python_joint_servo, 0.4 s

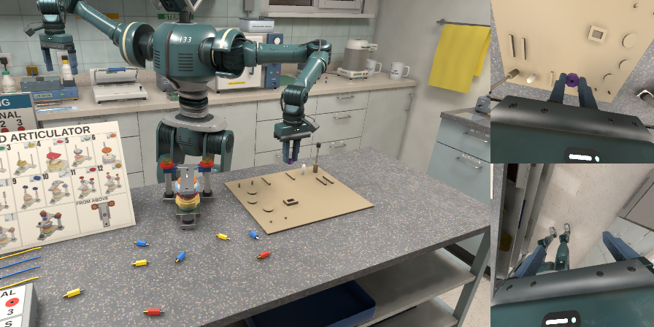R joints -23 123 37 114 -58 86 -140, 375 -301 341, 0 0 -100, 0 -100 0, 110. L joints 74 108 -91 111 -92 73 53, 260 536 123, -1 1 -100, 76 -65 -1, 24. Torso joints 504. Base. Camera 1299 813 600, -83 -35 -43, -40 92 3
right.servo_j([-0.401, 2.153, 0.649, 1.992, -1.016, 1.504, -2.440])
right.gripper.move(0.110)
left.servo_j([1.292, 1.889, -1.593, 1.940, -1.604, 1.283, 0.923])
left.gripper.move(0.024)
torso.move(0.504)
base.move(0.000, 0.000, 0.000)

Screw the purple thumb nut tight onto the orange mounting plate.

right.servo_j([-0.401, 2.152, 0.649, 1.991, -1.016, 1.504, -2.441])
left.servo_j([1.325, 1.591, -1.435, 1.927, -1.605, 1.479, 1.627])
left.gripper.move(0.000)
